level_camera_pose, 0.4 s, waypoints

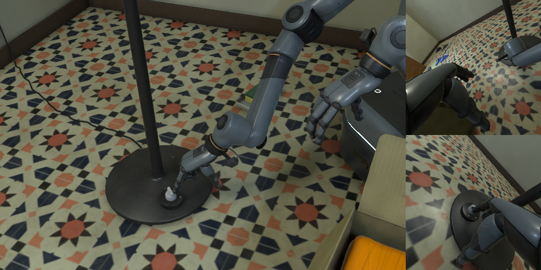R -74 962 936, -1 100 0, -100 -1 0, 71, tips 17 -13 122, 29 106 124, 6 44 75, -13 40 67. L 250 652 808, 0 100 0, 94 0 35, 96, tips 17 13 122, 29 -106 123, 6 -107 125, -18 -107 121. Camera 1026, -4 64 77, 100 6 0
R482741484499600500400499500071t500500500i500500500m500500500r500500500 L562663452500600500594500535096t500500500i500500500m500500500r500500500

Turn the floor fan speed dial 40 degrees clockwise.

Rt501500500i499499500
